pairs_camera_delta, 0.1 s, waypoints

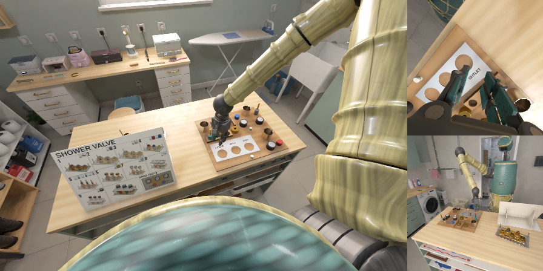R 82 16 820, 0 63 77, -72 -53 44, 34. Base. Head -16 50. Camera 1615, 0 -64 -77

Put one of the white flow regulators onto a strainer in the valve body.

position x=+42 y=+8 z=-7 rotation rx=-0.3 ry=+0.2 rz=-1.1 | base forward=+0 left=+0 turn_left=+0.0
